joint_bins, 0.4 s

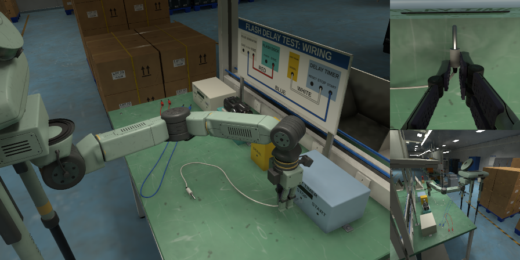R joints -12 89 77 75 97 101 -61, 790 -259 58, 4 0 -100, -1 -100 0, 13. Torso joints 611. Base. Camera 347 -756 720, 30 79 -53, 92 -39 -7

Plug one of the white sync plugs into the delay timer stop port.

135 130 129 111 128 128 138 0 128 128 128 128
